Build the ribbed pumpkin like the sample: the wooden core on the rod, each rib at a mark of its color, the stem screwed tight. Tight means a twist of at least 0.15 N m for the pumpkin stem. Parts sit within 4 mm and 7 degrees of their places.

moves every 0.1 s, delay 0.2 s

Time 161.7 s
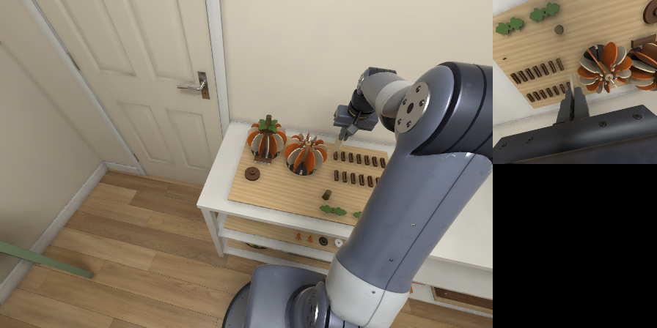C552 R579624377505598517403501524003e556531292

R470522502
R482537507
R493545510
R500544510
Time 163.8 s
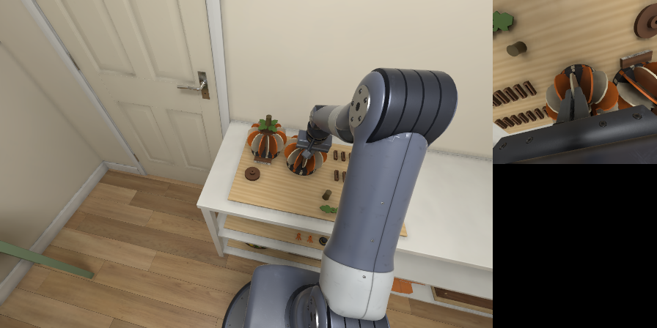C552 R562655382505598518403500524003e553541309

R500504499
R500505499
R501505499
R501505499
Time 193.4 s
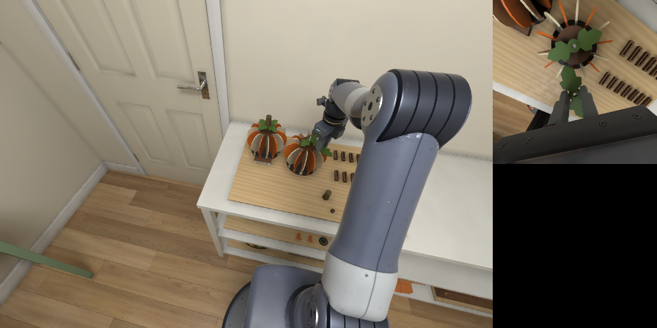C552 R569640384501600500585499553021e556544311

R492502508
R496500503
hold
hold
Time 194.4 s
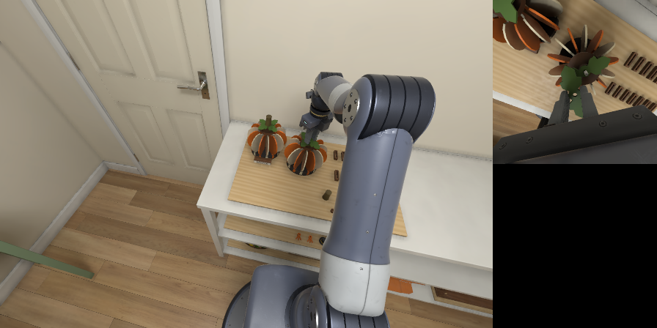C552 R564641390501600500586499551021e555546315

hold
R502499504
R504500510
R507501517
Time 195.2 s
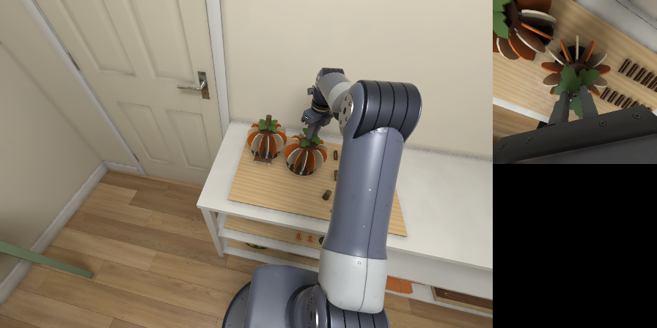C552 R567642398501600499586500551021e556553321

hold
hold
hold
R500501498
R500503499
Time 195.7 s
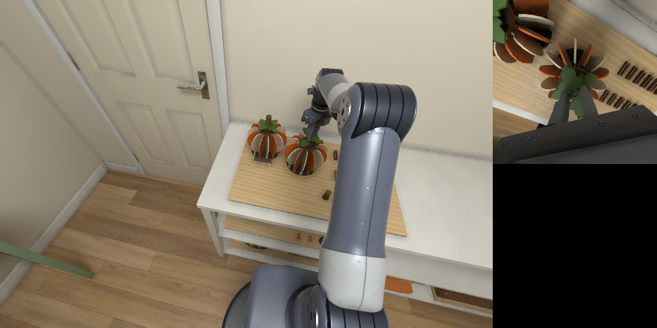C552 R567643399501600500586499551021e556553321

R500504499
R500505499
R500505498
R501505498
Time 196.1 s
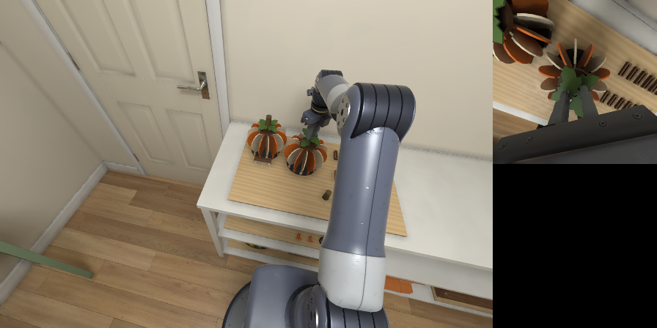C552 R567645399501600500586499551021e556554322

R501505499
R501505499
R500504499
R500503498
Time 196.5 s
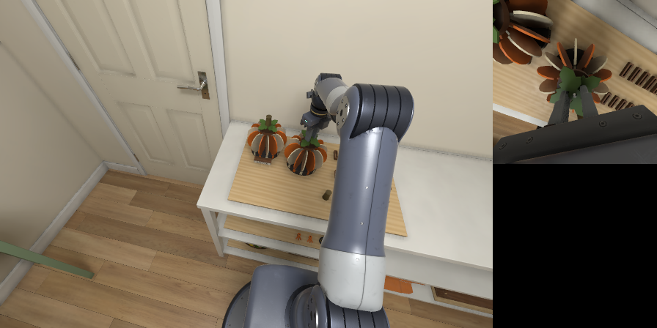C552 R567647399501600500586500551021e557555322

hold
R500499499
hold
hold
hold
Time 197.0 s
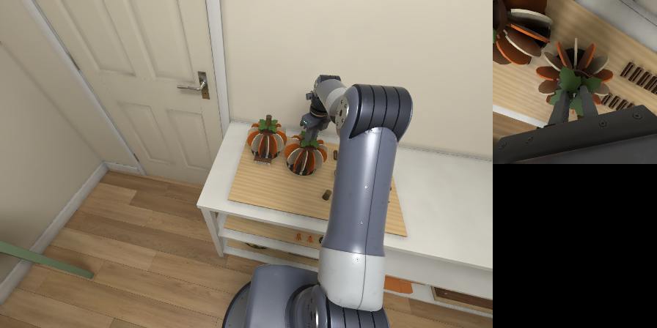C552 R567648399501600500586499551021e556555323

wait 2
R501499499500500500511
R501498499
hold
R500497499
R500493499
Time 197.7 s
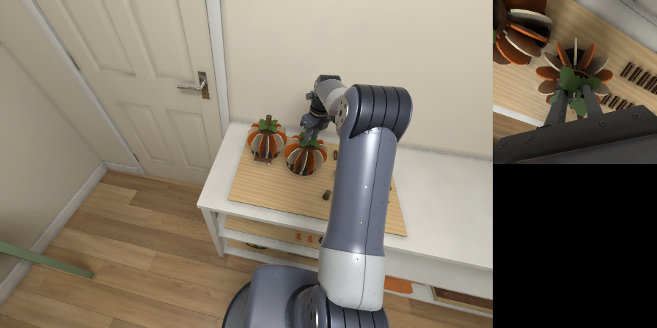C552 R567648399501600499586500551032e557555323

R500487498501500500512
R501482496500498500500
R502482494500495500500
R505491489500489500500
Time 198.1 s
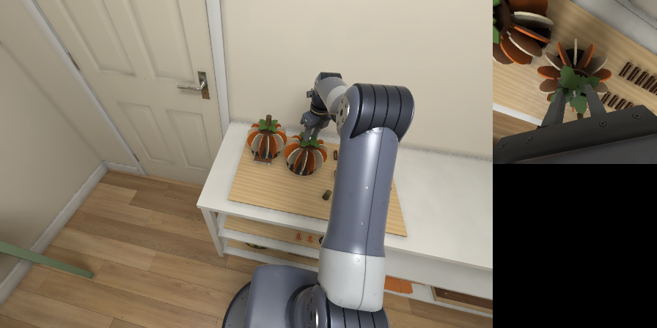C552 R567644399501600500586499551044e556553321

R507503480500483500500
R510511472500475500500
R513515466500468500500
R515518461500464500500
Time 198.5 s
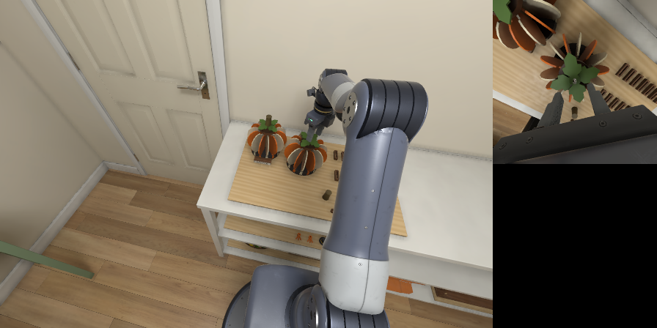C552 R570643391501600500569499572044e557548316

R515519458500461500500
R516520456500459500500
R516520457499459500500
R514518461499463500500
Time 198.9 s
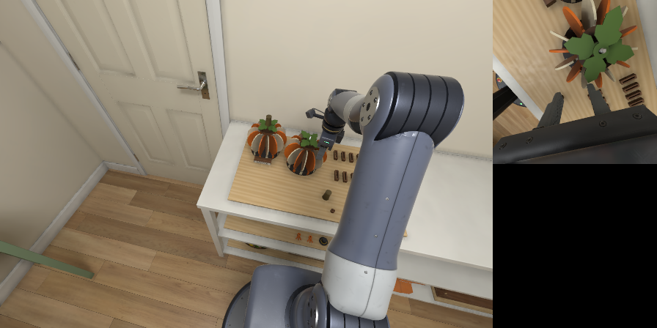C552 R575651376500600501527499596044e561542308

R513517465500467500500
R511519471500472499500
R508522478500478499500
R505524485499486500500
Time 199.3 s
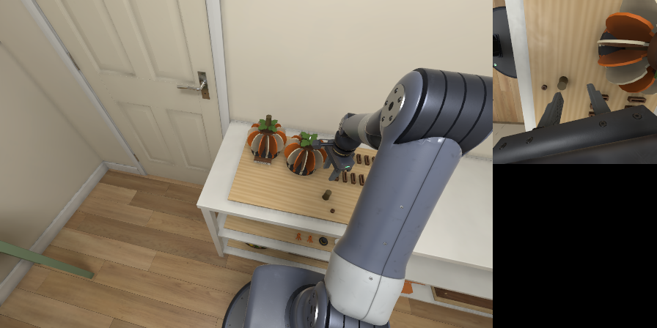C552 R581659360499600500475499597044e564539304

R503523491499493500500
R501518496500497500500
R500511498
R500505499
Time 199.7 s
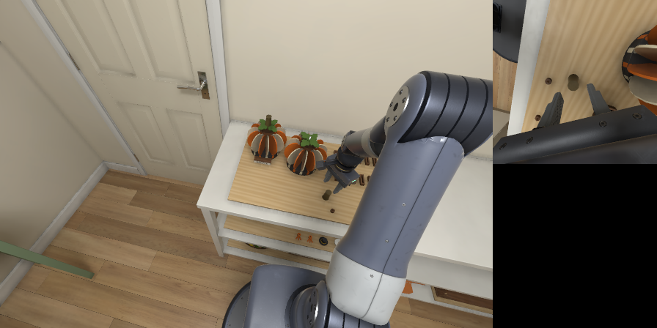C552 R583669355500600499457500590044e567543308

hold
hold
hold
hold
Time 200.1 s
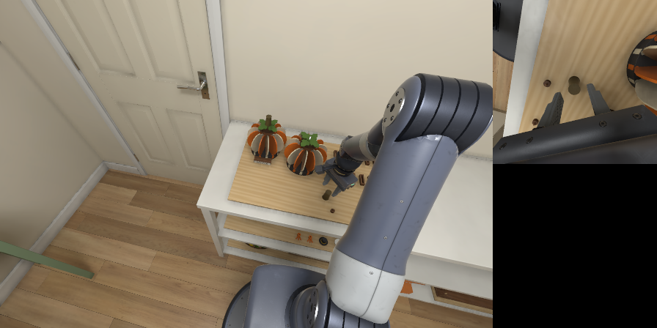C552 R583671355500600500457500590044e567544309

hold
hold
R499500500
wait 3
R501504499
R502509498
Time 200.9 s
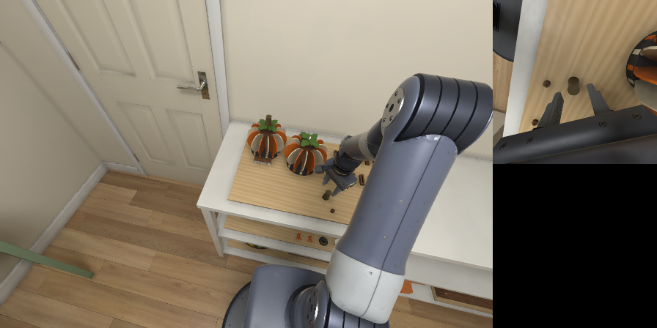C552 R583671355500600500457500590044e567544309

R503515498
R502519498500499500500
R501521499
R500518499
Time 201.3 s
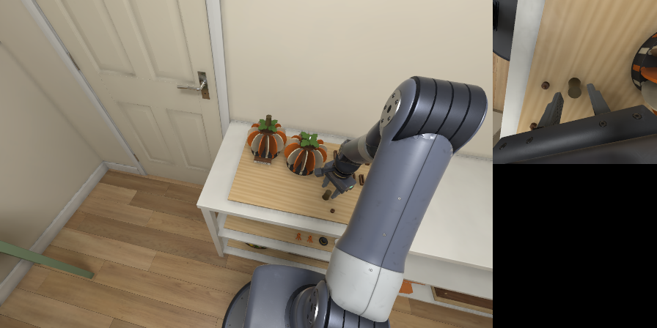C552 R584677355499600500456500590044e569547313

R500512499
R500507499501500499475
R500503499
R500501499500500500500
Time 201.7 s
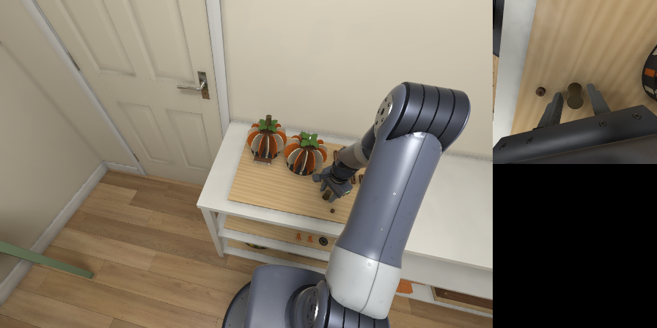C552 R584683355500600500456500590039e570551316

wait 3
R500500500500500500494
hold
R500499499
R500493499
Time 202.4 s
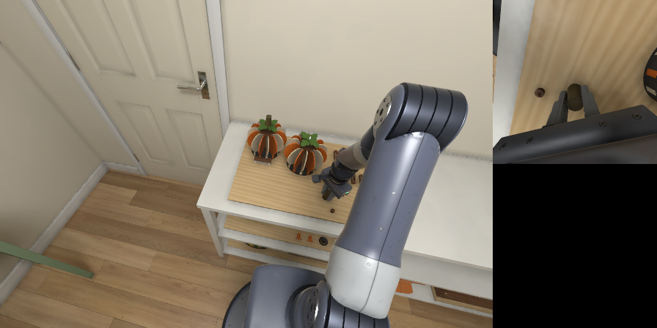C552 R584684355500600500456500590024e570551316

R500485499
R500473500500499500500
R500465500500496500500
R499463502500488500500
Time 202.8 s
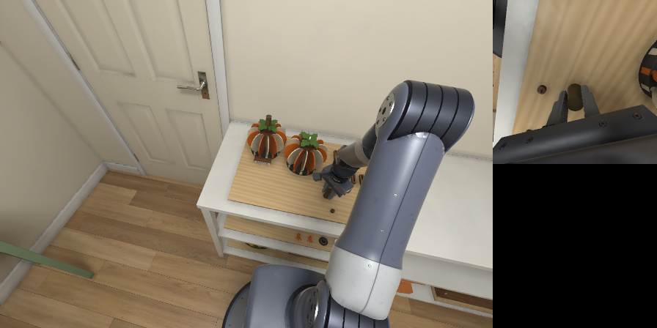C552 R584677355500600500456500590024e569547312

R498467505500479500500
R497476508500470500500
R496484509500463500500
R496488510500459500500
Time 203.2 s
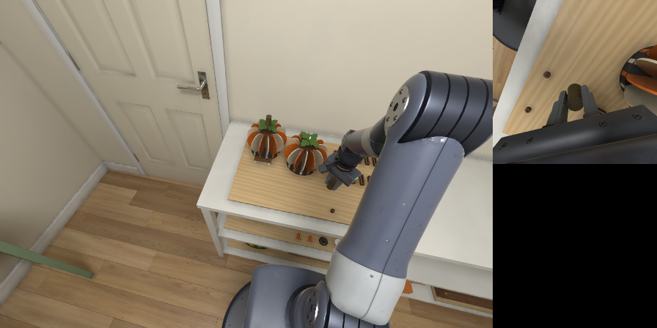C552 R583664357500600500431500573024e565541306

R496488511500458499500
R496488511500458499500
R496488510500458500500
R497488510500459500500
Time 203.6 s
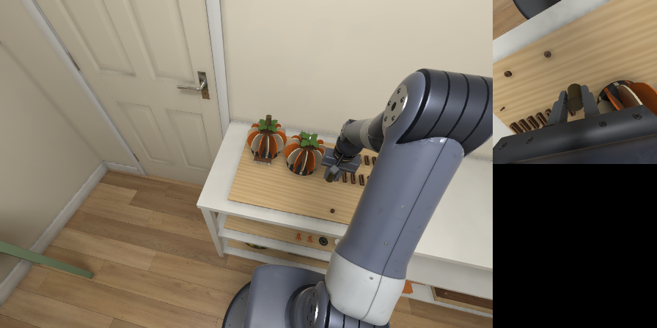C552 R581659362500600500402500519024e564540305

R496487511500458500500
R496488510500458499500
R496488510500457499500
R496488510500458500500
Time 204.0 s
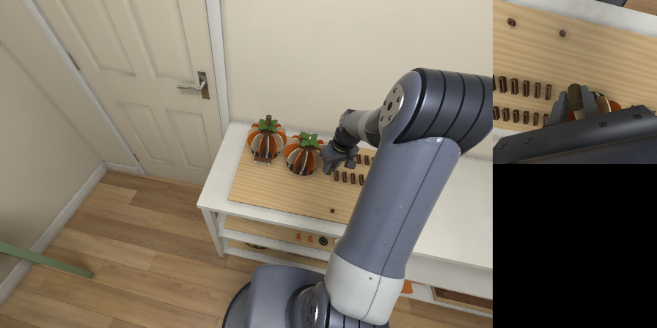C552 R579653367500600500413500451024e562540305

R496488511500458500500
R496488510500458500500
R496488510500459499500
R496488510500458499500
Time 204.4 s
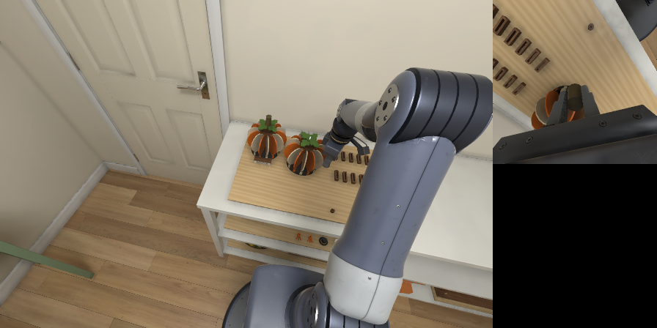C552 R577649371500600500451499413024e561540306

R496488510500458500500
R496488510500458500500
R496488510500459500500
R496488510500458500500
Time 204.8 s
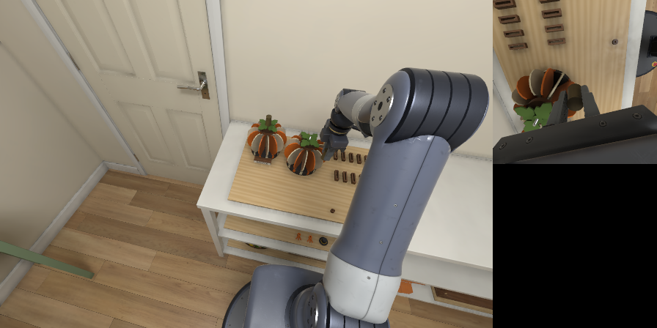C552 R576644376500600500511500401024e560540307

R497488510501459500500
R497488510501459500500
R496489510500462500500
R495491512500467499500
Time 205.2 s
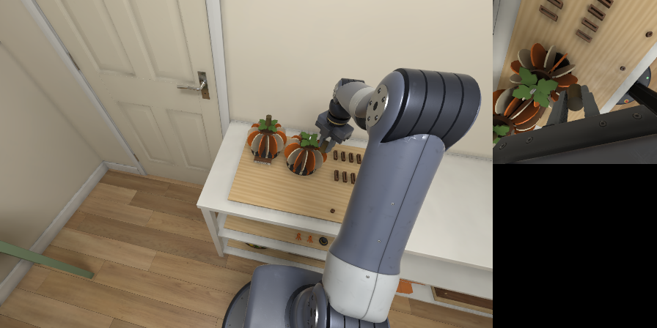C552 R574639381500600500567500426024e559541308

R494494515500474499500
R493499519500484500500
R492502521500492501500
R494502517
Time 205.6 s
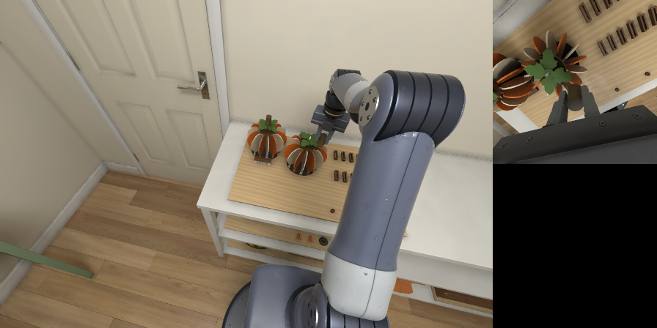C552 R571636388500600500590499457024e558544312

R496501510
R498500504
hold
hold
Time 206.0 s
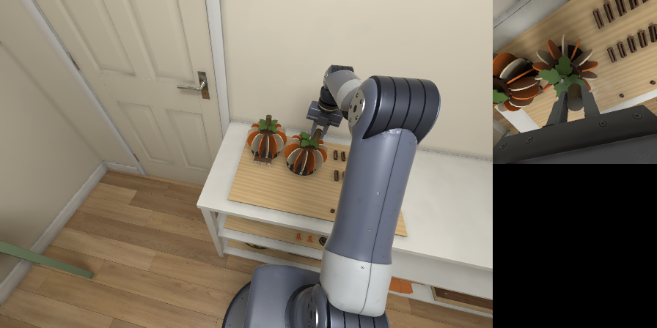C552 R569637393500600500591500459024e557548316

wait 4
R501499498
hold
hold
hold
R498500503
R496500507
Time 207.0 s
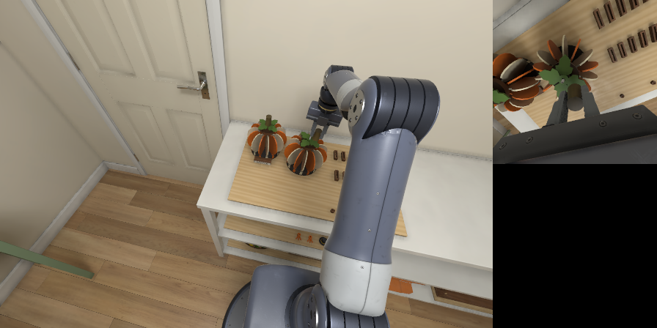C552 R570637393500600500591500459024e558548316

R495502511
R494502513
R496504509
R498504503
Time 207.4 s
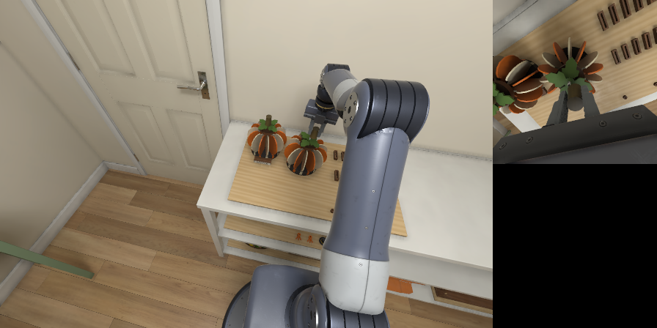C552 R567638398500600500591500459024e557551319

R500502500
hold
hold
R500500499
R500502499
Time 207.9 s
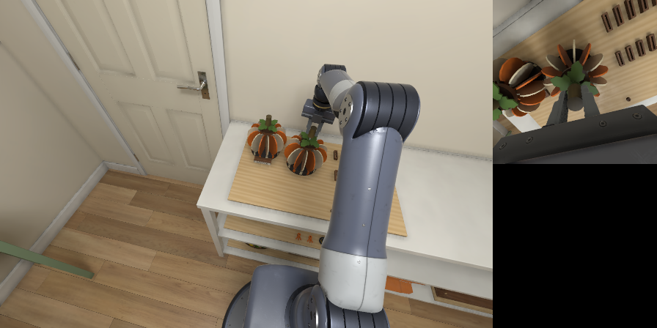C552 R567640399500600500591500459024e557552320

R501504498
R501504498
R500503499
R500504499
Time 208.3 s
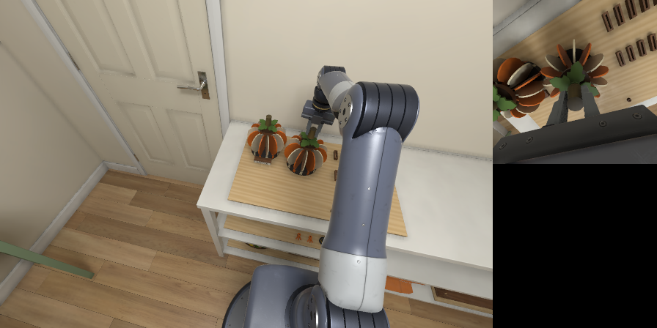C552 R567641399500600500591500459024e557553321

R501503499
R501502498
R500502498
R501502498
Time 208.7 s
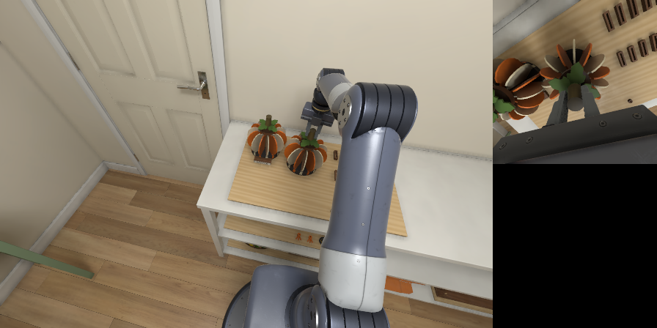C552 R567643399500600500591500459024e557553321

hold
R501499498
hold
hold
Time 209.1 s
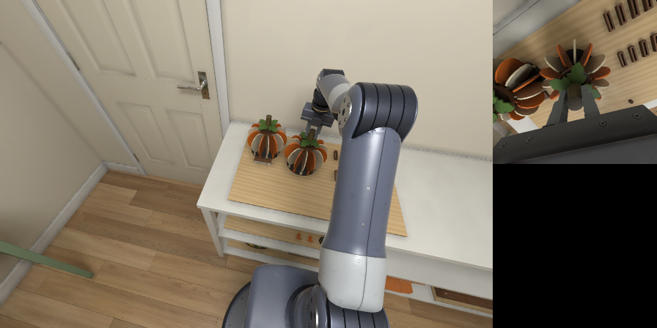C552 R567643399500600500591500459024e557553321

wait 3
R501499498500522500500
R501499498500545500500
R501499498500554500500
R501499498500556501500
R501499497500555501500
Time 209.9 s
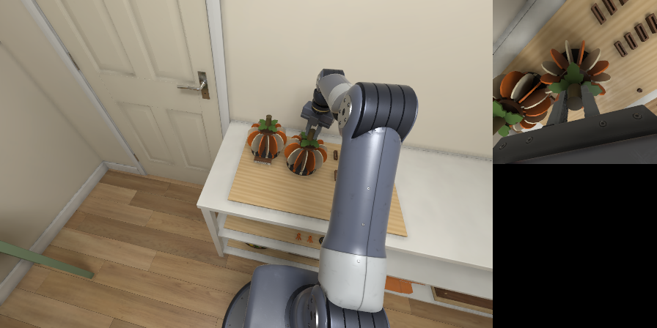C552 R567643399500600500566500425024e557553321

R501499497499556501500
R501499497499555501500
R501499497500554500500
R501499498500555500500
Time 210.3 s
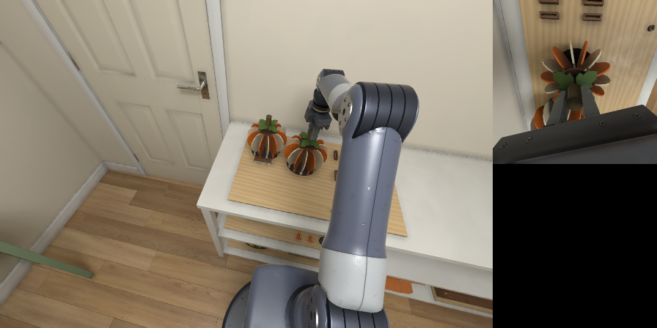C552 R567643399500600500491500400024e557553321

R501499498499555501500
R500499498500555501500
R500499498500555500500
R500499498500554501500
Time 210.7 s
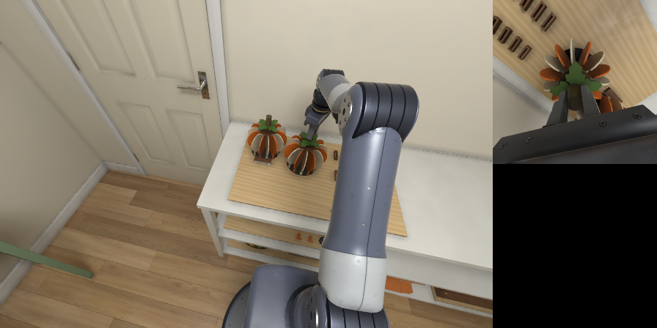C552 R567643399500600500421500438024e557553321

R500500499500555501500
R500500499500555501500
R501500499500555501500
R501500499500555501500
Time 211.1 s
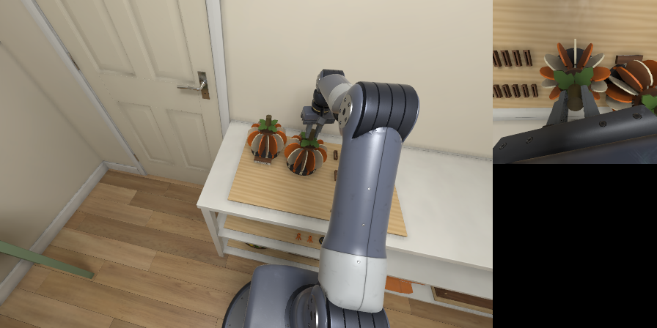C552 R567643399500600500403500524024e557553321

R501500499500555501500
R501500499500556500500
R501500499500555500500
R502500499500555501500
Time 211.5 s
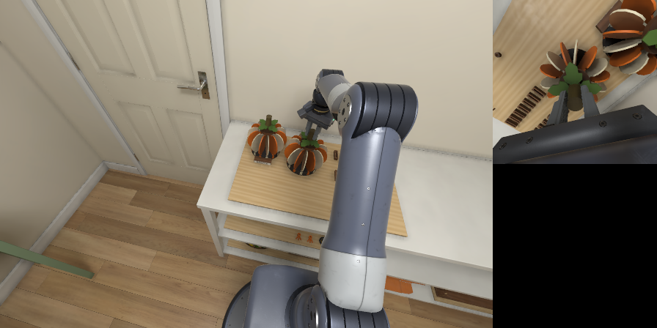C552 R566643399500600500443500582024e556553321

R502500499501554501500
R502500499501555500500
R502500498500555500500
R502500498500554500500
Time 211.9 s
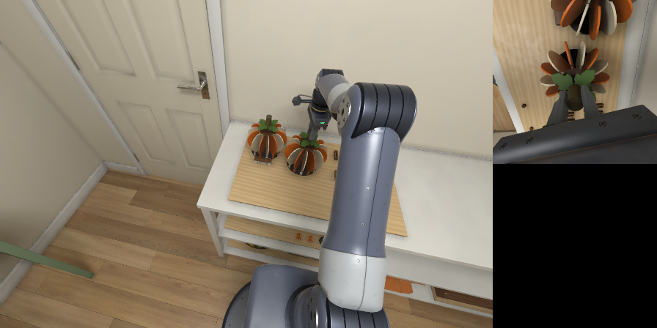C552 R566643399500600500520500598024e557553321

R502500498500555500500
R502500498500555500500
R502500497500550500500
R502500497500533500500
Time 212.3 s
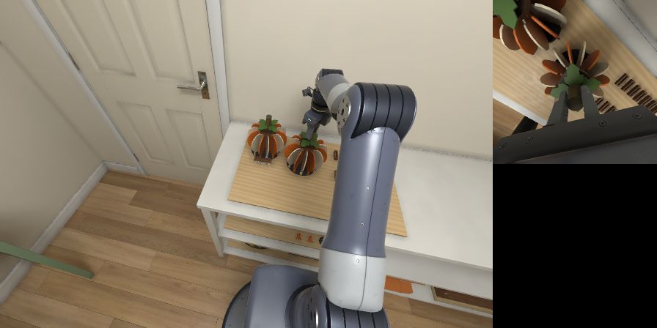C552 R567643399500600500590500544024e557554321

R501500498500512500500
hold
hold
R501500497500497500510
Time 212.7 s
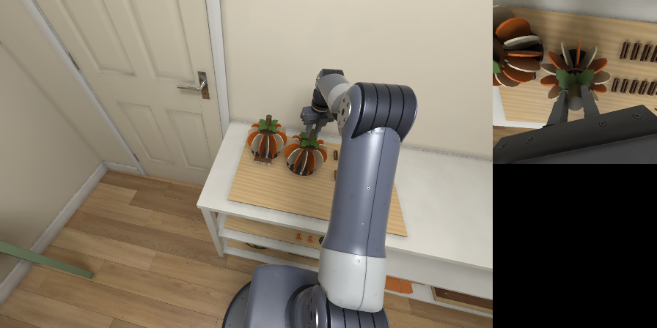C552 R567643399500600500599500516024e557553321

R501500497500492500509
R501500497500474500500
R501499499500456499500
R501499499500447499500
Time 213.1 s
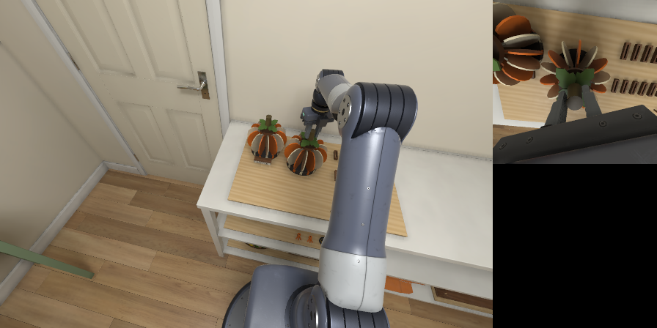C552 R567643399500600500595500532033e557553321

R500499499500445500500
R500499498500445500500
R500499499500445499500
R500499499500445499500
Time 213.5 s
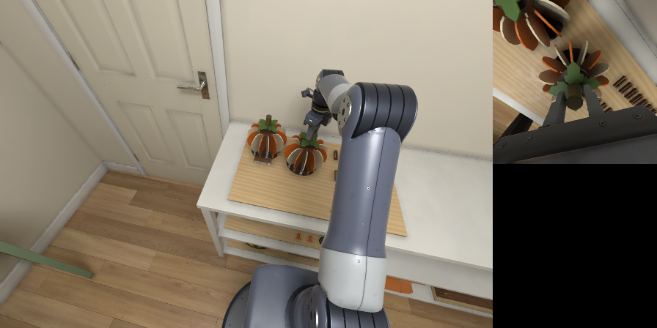C552 R567643399500600500552500585033e557553321

R500499499500446500500
R500499498500446500500
R501499499500446499500
R500499499500446499500
